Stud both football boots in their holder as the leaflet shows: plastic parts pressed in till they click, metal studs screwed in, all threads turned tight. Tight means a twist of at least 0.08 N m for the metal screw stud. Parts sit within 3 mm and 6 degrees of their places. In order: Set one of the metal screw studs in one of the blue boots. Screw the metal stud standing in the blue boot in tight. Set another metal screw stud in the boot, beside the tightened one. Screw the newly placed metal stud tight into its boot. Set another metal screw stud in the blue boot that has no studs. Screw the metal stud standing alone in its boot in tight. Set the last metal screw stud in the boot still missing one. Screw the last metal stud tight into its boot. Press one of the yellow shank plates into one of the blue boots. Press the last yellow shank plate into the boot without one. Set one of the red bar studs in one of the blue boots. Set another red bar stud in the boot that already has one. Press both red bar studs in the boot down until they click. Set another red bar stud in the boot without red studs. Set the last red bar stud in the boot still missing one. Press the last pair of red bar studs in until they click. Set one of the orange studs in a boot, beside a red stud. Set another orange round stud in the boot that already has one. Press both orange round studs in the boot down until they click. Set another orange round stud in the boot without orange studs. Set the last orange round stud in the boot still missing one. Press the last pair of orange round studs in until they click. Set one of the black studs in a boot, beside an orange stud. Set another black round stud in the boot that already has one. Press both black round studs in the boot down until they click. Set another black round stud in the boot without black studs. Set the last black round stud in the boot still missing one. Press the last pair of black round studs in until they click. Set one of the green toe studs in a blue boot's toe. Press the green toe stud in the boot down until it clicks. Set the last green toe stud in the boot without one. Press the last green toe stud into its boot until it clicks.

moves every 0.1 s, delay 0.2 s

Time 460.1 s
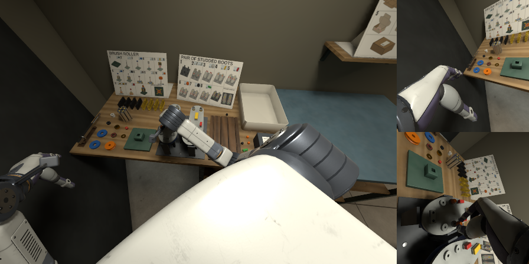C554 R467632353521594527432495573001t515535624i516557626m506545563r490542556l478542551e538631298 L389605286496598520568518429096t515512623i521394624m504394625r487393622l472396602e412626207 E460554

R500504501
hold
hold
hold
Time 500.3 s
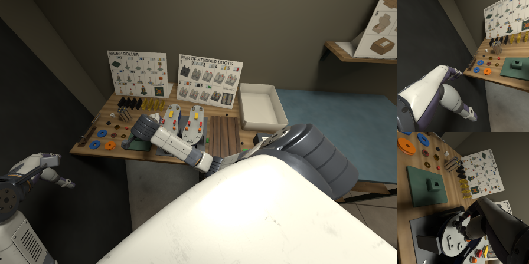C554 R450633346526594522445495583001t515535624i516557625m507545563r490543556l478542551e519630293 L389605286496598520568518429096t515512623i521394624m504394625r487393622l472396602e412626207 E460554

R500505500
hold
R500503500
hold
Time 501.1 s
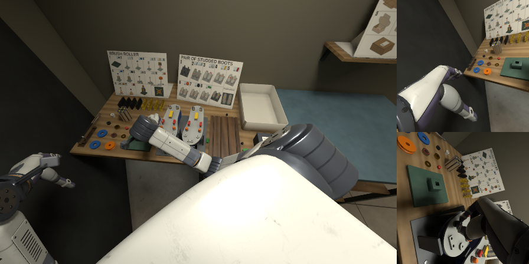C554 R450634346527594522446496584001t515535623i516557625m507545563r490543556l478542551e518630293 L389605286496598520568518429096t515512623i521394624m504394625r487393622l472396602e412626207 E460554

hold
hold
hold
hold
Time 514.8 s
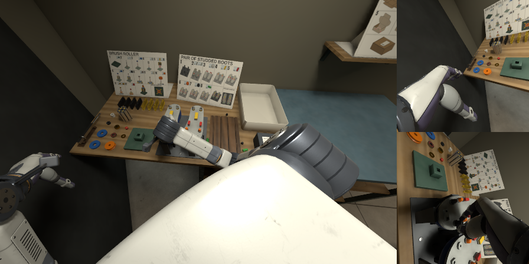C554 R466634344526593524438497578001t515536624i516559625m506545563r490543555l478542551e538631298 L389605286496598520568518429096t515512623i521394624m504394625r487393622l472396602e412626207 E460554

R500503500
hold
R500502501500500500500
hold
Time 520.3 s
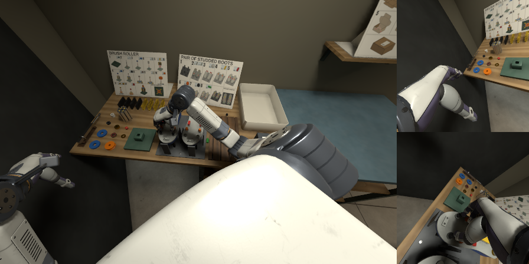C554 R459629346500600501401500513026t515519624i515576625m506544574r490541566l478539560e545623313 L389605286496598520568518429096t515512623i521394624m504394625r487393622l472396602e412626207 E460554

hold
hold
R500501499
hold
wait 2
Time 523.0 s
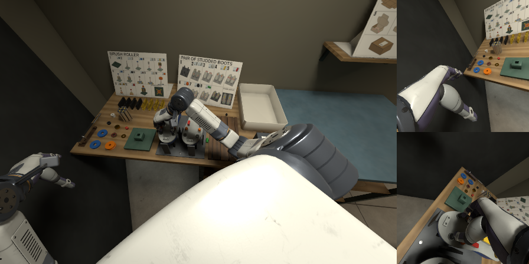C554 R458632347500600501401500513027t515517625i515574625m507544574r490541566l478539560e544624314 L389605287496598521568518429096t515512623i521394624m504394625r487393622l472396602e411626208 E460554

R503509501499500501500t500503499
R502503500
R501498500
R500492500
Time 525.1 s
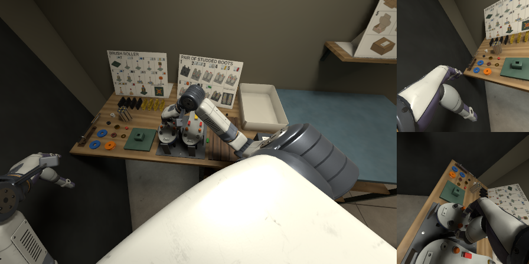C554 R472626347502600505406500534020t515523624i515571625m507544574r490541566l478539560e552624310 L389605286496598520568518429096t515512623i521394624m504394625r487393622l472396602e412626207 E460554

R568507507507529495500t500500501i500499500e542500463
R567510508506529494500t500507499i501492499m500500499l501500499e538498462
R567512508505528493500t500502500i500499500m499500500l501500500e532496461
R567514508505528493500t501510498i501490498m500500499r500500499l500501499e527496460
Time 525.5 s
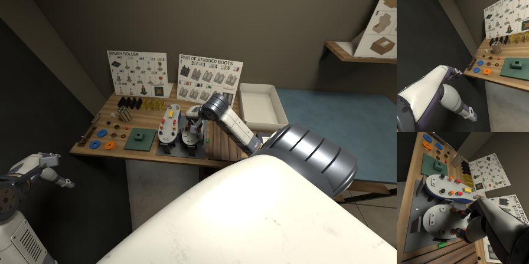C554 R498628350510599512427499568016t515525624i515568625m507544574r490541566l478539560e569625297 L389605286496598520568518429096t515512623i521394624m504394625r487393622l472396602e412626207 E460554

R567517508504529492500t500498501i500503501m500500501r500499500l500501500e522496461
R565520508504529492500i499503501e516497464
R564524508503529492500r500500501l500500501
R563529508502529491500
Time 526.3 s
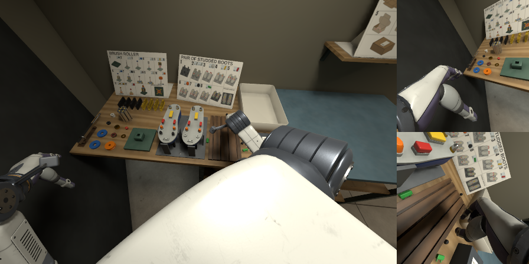C554 R551647356538593500499500600013t515527625i515566626m506544575r490540566l478539560e582624268 L389605286496598520568518429096t515512623i521394624m504394625r487393622l472396602e412626207 E460554

R507523501500505497500
hold
hold
hold
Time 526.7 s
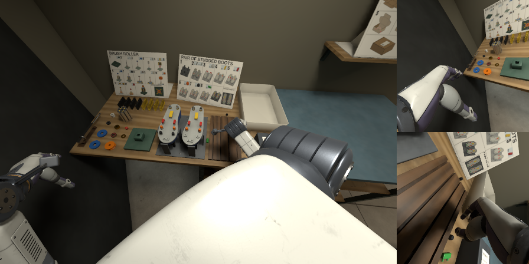C554 R557656356541591496510500599013t515527625i515566626m506544575r490540566l478539560e579626265 L389605286496598520568518429096t515512623i521394624m504394625r487393622l472396602e412626207 E460554

R507501492501500506500
R513502484501500511500
R516502481502500517500e517485464
R513502485502500520500e515484467
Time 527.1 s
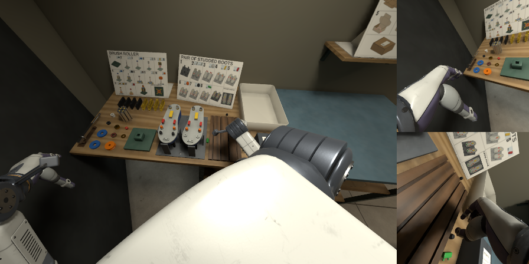C554 R558657354537593496510500599013t515527625i515566626m506544575r490540566l478539560e580625263 L389605286496598520568518429096t515512623i521394624m504394625r487393622l472396602e412626206 E460554

R511504490502501521500e513484470
R508507493502501520500
R506512495502500515500
R504517496501500510500
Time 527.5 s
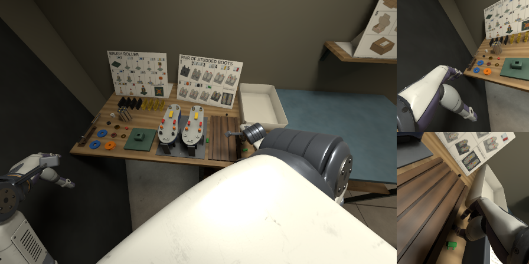C554 R562658349512599499511500599013t515527625i515566626m506544575r490540566l478539560e585619250 L389605286496598520568518429096t515512623i521394624m504394625r487393622l472396602e412626207 E460554

R502517497
R501514499500500502500
R500508500
R500504500
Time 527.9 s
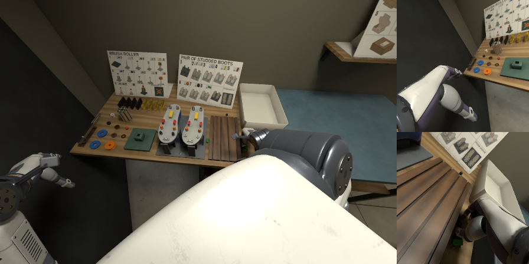C554 R563664348500600500511500599013t515527625i515566626m506544575r490540566l478539560e586617245 L389605286496598520568518429096t515512623i521394624m504394625r487393622l472396602e412626207 E460554

hold
hold
Rt500507500i501494500
hold
Rt500507500i501494500
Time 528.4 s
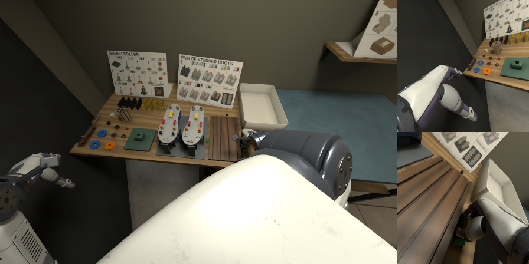C554 R563666348500600500511500599013t515527625i515566626m506544575r490540566l478539560e586617244 L389605286496598520568518429096t515512623i521394624m504394625r487393622l472396602e412626207 E460554

Rt500506500i500494500
Rt500506500i500494500
Rt500503499i500497499
Rt500507497i501493497m500500498r500500498l501500499
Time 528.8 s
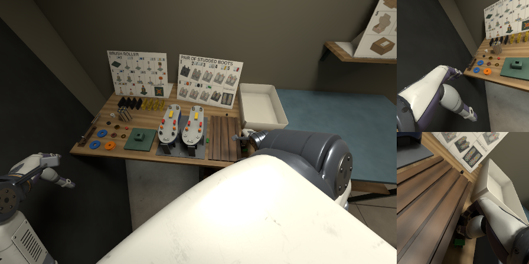C554 R563666348500600500511500599003t515534625i516560626m506544575r490540566l478539560e586617244 L389605286496598520568518429096t515512623i521394624m504394625r487393622l472396602e412626206 E460554

Rt501510496i502490496m500500497r500500497l501500497
Rm500500497r500500497
Rt501511497i502490497m500500497r500500497l501500497
Rm500500497r500500497
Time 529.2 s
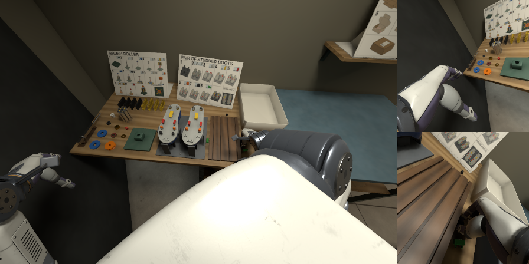C554 R563666348500600500511500599001t515535625i516558626m506544573r490540565l479539559e586617244 L389605286496598520568518429096t515512623i521394624m504394625r487393622l472396602e412626206 E460554

Rm500500497r500500497l500500498
Ri501489496m500500497r500500497l500500498
Rm500500497l500500498
R500497500m500500497r500501497l500501498
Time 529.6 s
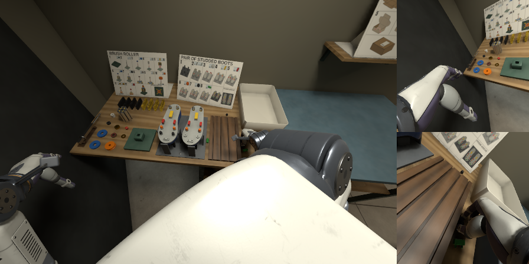C554 R563666348500600500511500599000t515536625i516558626m506544569r490540561l479540555e586617244 L389605286496598520568518429096t515512623i521394624m504394625r487393622l472396602e412626207 E460554

R500491500
R496484502m500500497l500501498
R490479504500498500500
R479475508500496500500m500501498r500501499
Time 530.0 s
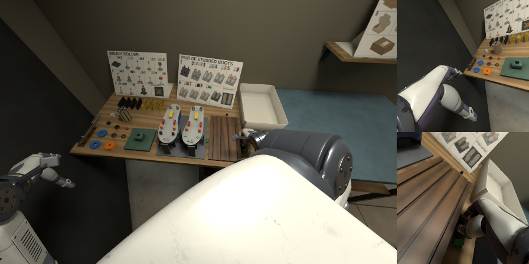C554 R563664348500600500511500599000t515536625i516558625m507544566r490541558l478541553e586617244 L389605286496598520568518429096t515512623i521394624m504394625r487393622l472396602e412626206 E460554

R469472511500494500500
R460470513500494500500
R456470512500493500500m500500499r499501499l500501499
R453470510500492500500
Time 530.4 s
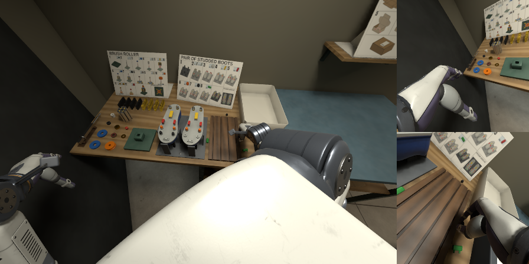C554 R556655350500600500506500600001t515536625i516558625m507545563r490542557l478541552e587618250 L389605286496598520568518429096t515512623i521394624m504394625r487393622l472396602e412626207 E460554

R453471508500492500500
R452471506500492500500
R452473503500492500500
R451473500500492500500
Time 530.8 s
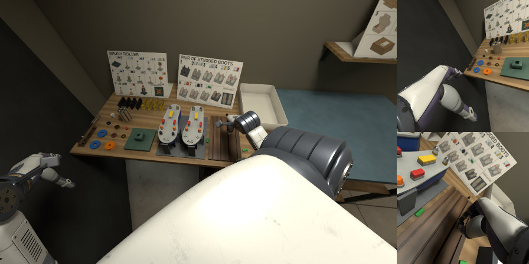C554 R536642355500600501495499600001t515536625i516558625m507545562r490542556l478542551e582624269 L389605286496598520568518429096t515512623i521394624m504394625r487393622l472396602e412626207 E460554

R450474498500492500500
R450476496499492501500
R449477493499492501500
R449480489500491500500
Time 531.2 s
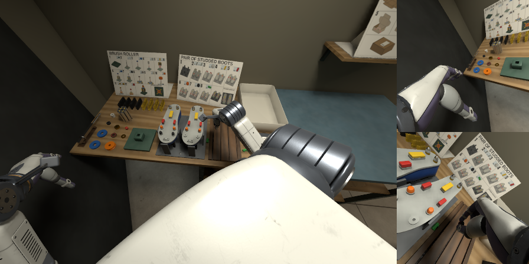C554 R519633355500600501486499599001t515536625i516558625m507545562r490542556l478542551e575626282 L389605286496598520568518429096t515512623i521394624m504394625r487393622l472396602e412626207 E460554

R449483486500491500500
R450491482500490500500e467503522
R451500479499490501500e471504512
R460512480499491501500
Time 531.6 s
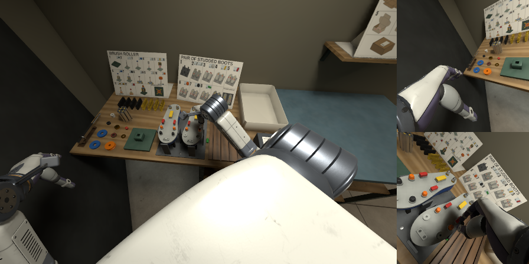C554 R499625351500600501474499597001t515536625i516558625m507545562r490542556l478542551e562628295 L389605286496598520568518429096t515512623i521394624m504394625r487393622l472396602e412626206 E460554

R474521486500494501500
R488522491500496500500
R497513496
hold
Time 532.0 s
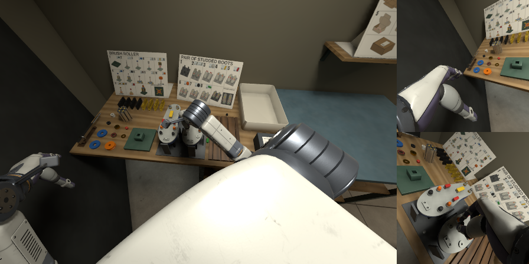C554 R483628345500600500464500593001t515536625i516558625m507545562r490542556l478542551e554630297 L389605286496598520568518429096t515512623i521394624m504394625r487393622l472396602e412626207 E460554

hold
hold
R500500500500500501500
R500503500502500502500
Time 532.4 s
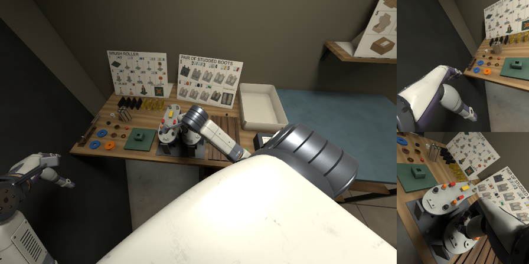C554 R482631344500600500462500592001t515536625i516558625m507545562r490542556l478542551e555630295 L389605286496598520568518429096t515512623i521394624m504394625r487393622l472396602e412626207 E460554

R500505499504500503500
R500506498504500502500
R500505498
R500505500501500501500
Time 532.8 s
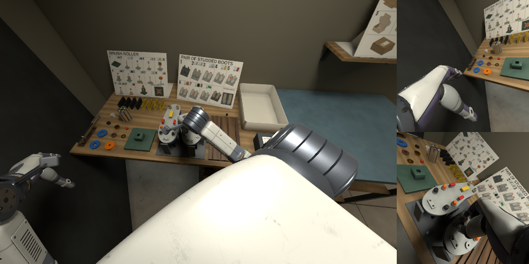C554 R482632344498600503462497592001t515535625i516558625m507545562r490542556l478542551e557630293 L389605286496598520568518429096t515512623i521394624m504394625r487393622l472396602e412626207 E460554

R500505500
R500504500
R500503500
hold
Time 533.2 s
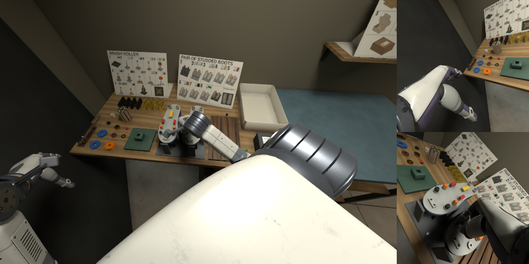C554 R482634343496600505462494592001t515536625i516558625m507545562r490542556l478542551e559631291 L389605286496598520568518429096t515512623i521394624m504394625r487393622l472396602e412626207 E460554

hold
R500500500
R500498500
hold
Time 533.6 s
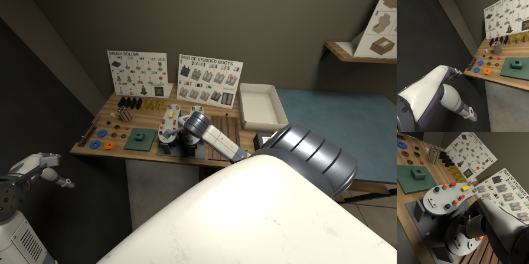C554 R482634343496600505462494592001t515536625i516558625m507545562r490542556l478542551e559631291 L389605286496598520568518429096t515512623i521394624m504394625r487393622l472396602e412626207 E460554

Rt502511497r500501500
R500499500
hold
hold
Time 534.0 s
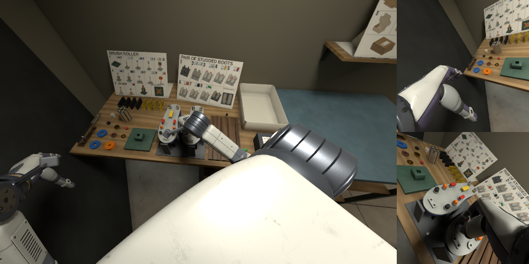C554 R482634343496600505462494592001t515535625i516558625m507545562r490543556l478542551e559631291 L389605286496598520568518429096t515512623i521394624m504394625r487393622l472396602e412626207 E460554

R500499500500500499500
R500498500
R499497500
hold
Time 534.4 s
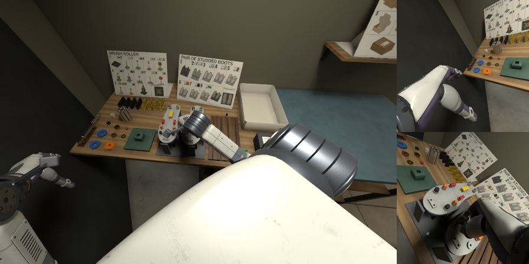C554 R482633343496600505462494592001t515535625i516558625m507545562r490543556l478542551e559631291 L389605286496598520568518429096t515512623i521394624m504394625r487393622l472396602e412626207 E460554

R500501499
R500504499
R500505500
R500505500
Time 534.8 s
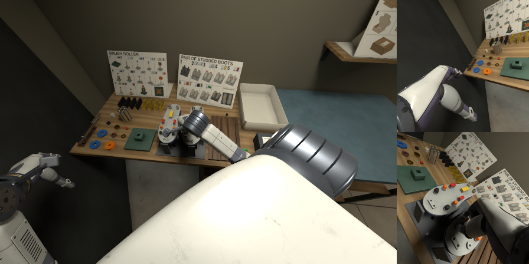C554 R482633343497600505462494592001t515535625i516558625m507545562r490543556l478542551e558631292 L389605286496598520568518429096t515512623i521394624m504394625r487393622l472396602e412626207 E460554

R500504500
hold
hold
hold
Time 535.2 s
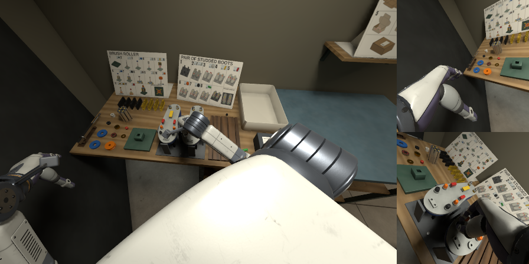C554 R482634343497600505462494592001t515535625i516558625m507545562r490543556l478542551e559631291 L389605286496598520568518429096t515512623i521394624m504394625r487393622l472396602e412626207 E460554

R501500500
R501498500
R500498501
hold
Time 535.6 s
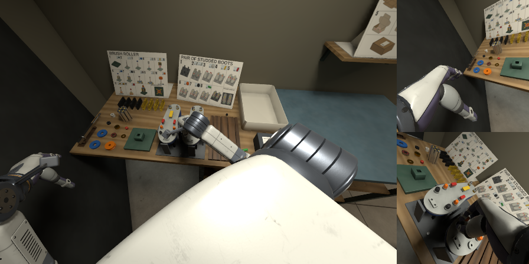C554 R482634343497600505462494592001t515535625i516558625m507545562r490543556l478542551e558631291 L389605286496598520568518429096t515512623i521394624m504394625r487393622l472396602e412626207 E460554

R500499500
hold
hold
R501500500500500499500
R502498501
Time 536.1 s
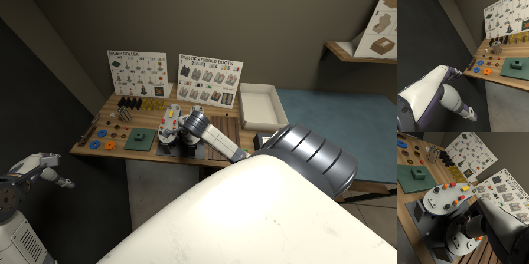C554 R482633343497600505462494592001t515535625i516558625m507545562r490543556l478542551e558631291 L389605286496598520568518429096t515512623i521394624m504394625r487393622l472396602e412626207 E460554

hold
Rt501512496i502490497
R501501500
R501503500
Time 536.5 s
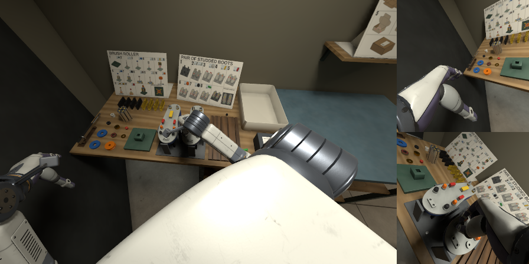C554 R482633343498600505462495592001t515535625i516558625m507545562r490543556l478542551e558630292 L389605286496598520568518429096t515512623i521394624m504394625r487393622l472396602e412626207 E460554

R500505500
R500505500
R500504500
R500503500
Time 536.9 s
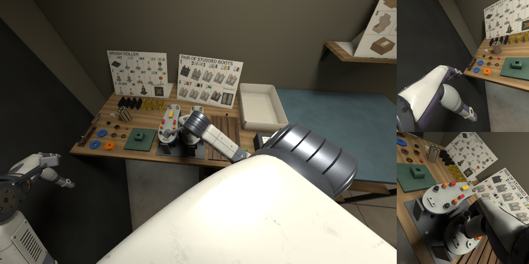C554 R483634343498600505462495592000t515536624i516558626m507545562r490543556l478542551e559630291 L389605286496598520568518429096t515512623i521394624m504394625r487393622l472396602e412626207 E460554

hold
R500500500
hold
hold
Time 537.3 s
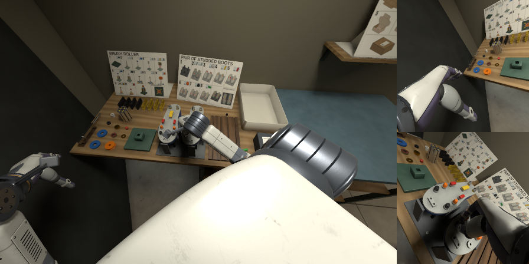C554 R482634344498600505462494592000t515537624i516559626m507545562r490543556l478542551e559631291 L389605286496598520568518429096t515512623i521394624m504394625r487393622l472396602e412626207 E460554

R500501500
hold
Rt501510497
hold
R500499500
R500497500
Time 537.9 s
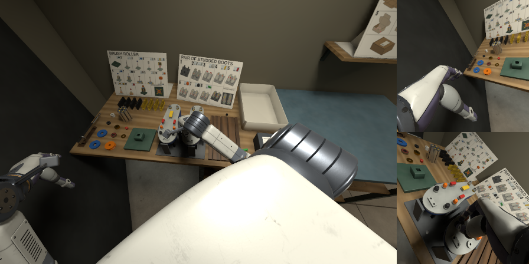C554 R483634343498600505462495592000t515537624i516559626m507545562r490543556l478542551e559631291 L389605286496598520568518429096t515512623i521394624m504394625r487393622l472396602e412626207 E460554

hold
R500498500500499500500
hold
hold
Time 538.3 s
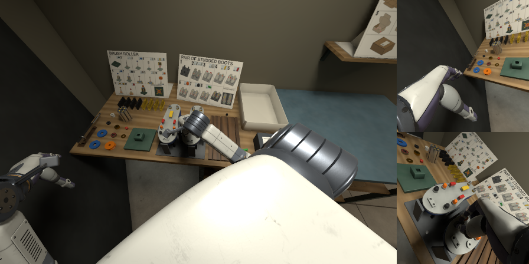C554 R483633343498600505462495592000t515536624i516558626m507545562r490543556l478542551e558631292 L389605286496598520568518429096t515512623i521394624m504394625r487393622l472396602e412626207 E460554

hold
R499500500
R497500500500501499500
R496499499
hold
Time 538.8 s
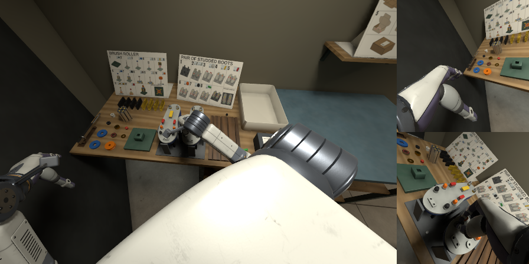C554 R482633343498600505461495592000t515536624i516558626m507545562r490543556l478542551e558631292 L389605286496598520568518429096t515512623i521394624m504394625r487393622l472396602e412626207 E460554

R499501500
R500504500
R501506500
R501505500
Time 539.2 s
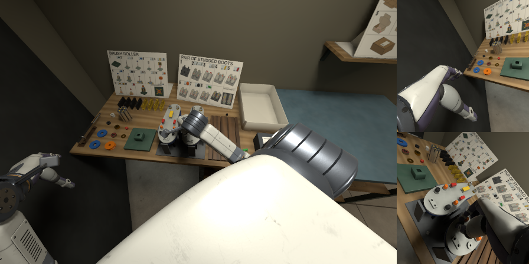C554 R481633343499600505462495592000t515536624i516558626m507545562r490543556l478542551e557631292 L389605286496598520568518429096t515512623i521394624m504394625r487393622l472396602e412626207 E460554

R500504500
hold
R500501501
hold
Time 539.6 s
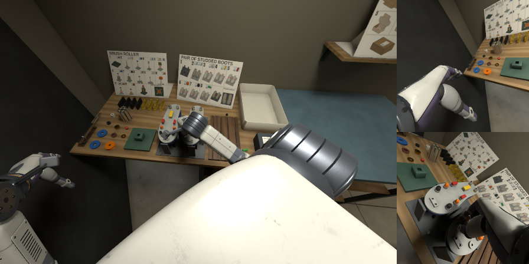C554 R481635343499600505462495592000t515536625i516558626m507545562r490543556l478542551e558631292 L389605286496598520568518429096t515512623i521394624m504394625r487393622l472396602e412626207 E460554

hold
hold
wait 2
R501500501
hold
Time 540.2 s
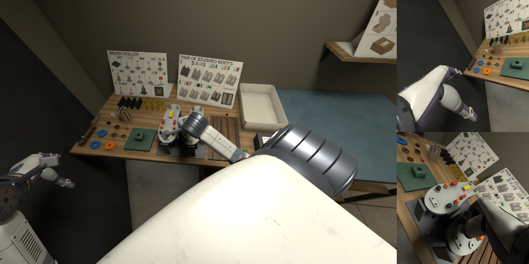C554 R481635343499600505462495592000t516536625i516558626m507545562r490543556l478542551e558631291 L389605286496598520568518429096t515512623i521394624m504394625r487393622l472396602e412626207 E460554

hold
Rt501510497
Rt500505499i500495499
Rt500499500i500501500
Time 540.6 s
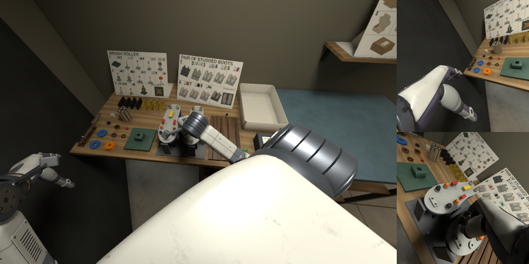C554 R482635343499600505462495592001t516536625i517558626m507545562r490543556l478542551e558631291 L389605286496598520568518429096t515512623i521394624m504394625r487393622l472396602e412626207 E460554

Rt500498500i500502500
Rt500496500i500504500
Rt499492499i499509499m500499503r500498502l500499502
Rt499492499i499507499m500499504r500497504l500499503
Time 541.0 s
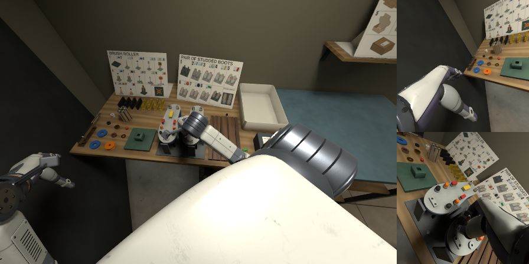C554 R482635343499600505462495592004t516533625i516560626m507545562r490543556l478542551e558631291 L389605286496598520568518429096t515512623i521394624m504394625r487393622l472396602e412626207 E460554

Rt499496500m500499508r500498507l501498506
Ri499501500m500499507l501499504
Rt500501500r500500504l500500503
Rm499501503l500500502
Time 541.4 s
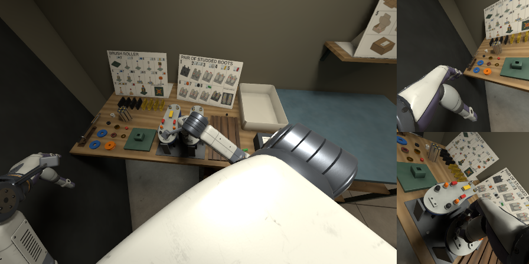C554 R482635343499600505462495592014t515526624i515567625m507543569r490540562l478540555e558631291 L389605286496598520568518429096t515512623i521394624m504394625r487393622l472396602e412626207 E460554

R500496500i500499500m500500502r500500502
R500490500m500500502r500500502
R503484504500498500500m500500502l501500501
R509482510500495498500
